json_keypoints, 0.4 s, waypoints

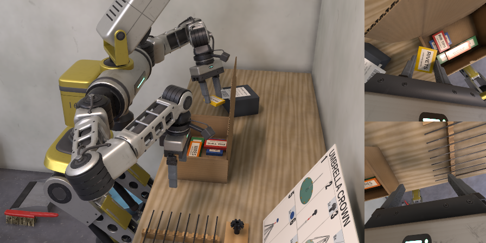R 285 -260 143, 0 0 -100, 0 -100 0, 110. L 314 174 147, 28 -20 -94, -60 -80 0, 44. Base. Camera 507 -1248 858, -18 85 -49, 98 20 -1
{"right": {"points": [284.7, -260.0, 262.5, 284.7, -195.0, 142.5, 284.7, -325.0, 142.5]}, "left": {"points": [281.2, 198.6, 259.6, 295.0, 148.6, 146.7, 333.6, 199.6, 147.0]}, "base": [0.0, 0.0, 0.000]}

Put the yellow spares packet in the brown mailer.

{"right": {"points": [284.7, -260.2, 262.5, 284.7, -195.1, 142.5, 284.6, -325.1, 142.5]}, "left": {"points": [280.2, 119.8, 242.0, 315.4, 84.3, 129.6, 326.5, 137.2, 129.4]}, "base": [-0.1, 0.0, 0.000]}
